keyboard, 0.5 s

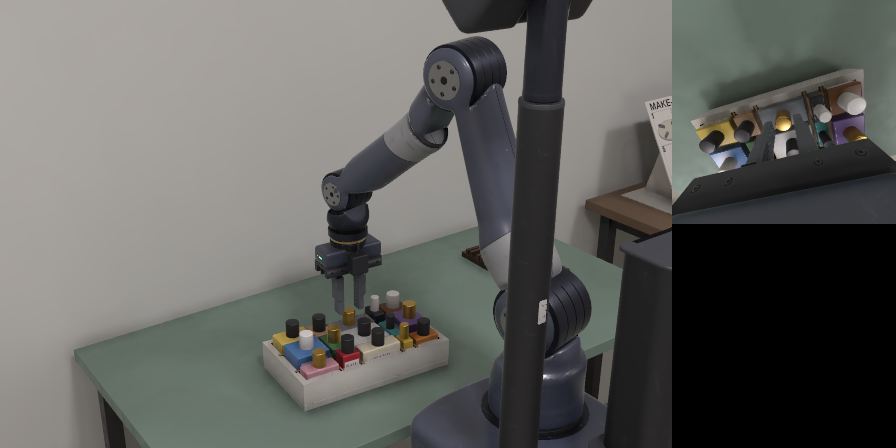R 9 797 1491, 0 100 0, 88 0 48, 29. Base. Camera 899, -1 39 92, 100 2 0

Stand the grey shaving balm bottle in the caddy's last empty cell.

> r109 z38
